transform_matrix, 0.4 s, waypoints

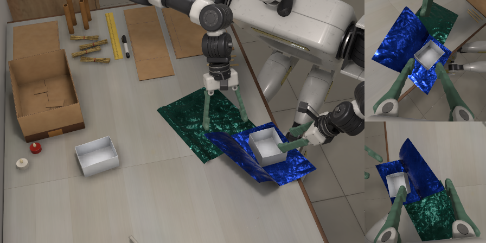R 577 3 172, 28 31 -91, 74 -67 0, 111. L 514 199 141, -3 -62 -79, -100 4 1, 61. Camera 1562 523 1422, -55 -38 -75, -55 84 -3
right matrix: 0.614 0.740 0.275 0.577 0.672 -0.673 0.309 0.003 0.414 -0.004 -0.910 0.172; gripper: 0.111
left matrix: -0.030 -0.999 -0.032 0.514 -0.786 0.043 -0.617 0.199 0.618 0.007 -0.786 0.141; gripper: 0.061

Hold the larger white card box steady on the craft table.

right matrix: 0.616 0.739 0.271 0.573 0.673 -0.673 0.306 -0.002 0.408 -0.006 -0.913 0.179
left matrix: -0.123 -0.987 -0.100 0.546 -0.779 0.158 -0.607 0.219 0.615 0.003 -0.788 0.072; gripper: 0.023
